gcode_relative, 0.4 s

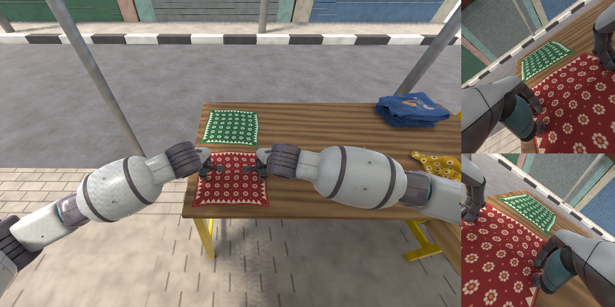R 628 -123 820, 0 0 -100, 100 0 0, 18, tips 22 41 152, 30 77 153, 6 81 153. L 633 103 819, 0 0 -100, -100 1 0, 20, tips 22 -39 152, 30 -78 153, 6 -81 153. Base. Head 0 48. Camera 205 0 1415, 67 0 -74, 0 -100 0

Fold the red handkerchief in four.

T1 G91 G1 X0.0 Y0.0 Z-1.8 A0.0 B0.0 C0.0 S0.0
T1 M100 (thumb) 0.8 6.1 -2.3
T1 M100 (index) -0.2 -4.8 -2.0
T1 M100 (middle) 0.1 -4.9 -1.3
T2 G91 G1 X-0.6 Y0.2 Z-0.5 A0.0 B0.0 C0.0 S0.0
T2 M100 (thumb) 1.0 -8.0 -1.6
T2 M100 (index) 0.0 5.4 -1.3
T2 M100 (middle) 0.0 4.7 -1.8
